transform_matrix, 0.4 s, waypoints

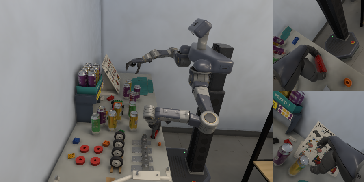R 494 -270 1038, 37 0 -93, 93 0 37, 73, tips 15 3 124, 24 91 125, 7 91 125, -10 41 66, -21 39 59. L 323 319 835, 0 0 -100, 41 91 0, 57, tips 15 -11 125, 23 -83 125, 6 -84 125, -10 -40 61, -21 -40 55. Base. Camera 485 1296 1568, -3 -91 -42, -100 0 6
right matrix: 0.001 0.930 0.368 0.494 1.000 0.001 -0.005 -0.270 -0.005 0.368 -0.930 1.038; gripper: 0.073; thumb: 0.015 0.003 0.124; index: 0.024 0.091 0.125; middle: 0.007 0.091 0.125; ring: -0.010 0.041 0.066; little: -0.021 0.039 0.059
left matrix: -0.914 0.406 -0.002 0.323 0.406 0.914 0.004 0.319 0.003 0.003 -1.000 0.835; gripper: 0.057; thumb: 0.015 -0.011 0.125; index: 0.023 -0.083 0.125; middle: 0.006 -0.084 0.125; ring: -0.010 -0.040 0.061; little: -0.021 -0.040 0.055
base: 0.000 0.000 0.000

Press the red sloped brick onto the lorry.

right matrix: 0.003 0.930 0.367 0.494 1.000 -0.001 -0.006 -0.270 -0.005 0.367 -0.930 1.038; thumb: 0.015 0.002 0.124
left matrix: -0.931 0.365 -0.003 0.325 0.365 0.931 0.004 0.318 0.004 0.002 -1.000 0.858; gripper: 0.042; thumb: 0.018 -0.050 0.115; index: 0.022 -0.062 0.122; middle: 0.006 -0.064 0.120; ring: -0.010 -0.041 0.058; little: -0.021 -0.040 0.052
